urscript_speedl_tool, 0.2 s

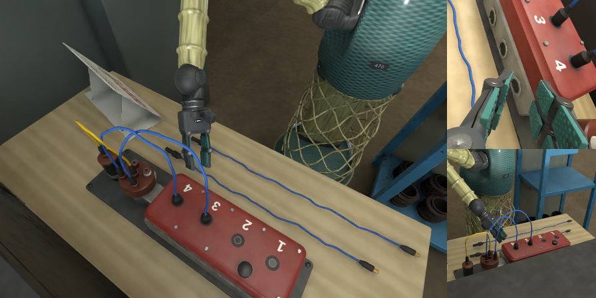R -68 585 376, 8 69 -72, -89 -28 -36, 35. Camera 1566, 1 81 59, 100 -1 0

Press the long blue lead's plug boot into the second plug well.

speedl(in_tool([-0.130, 0.018, -0.046, 0.43, -0.62, -0.65]), a=5)
rq_move(176)
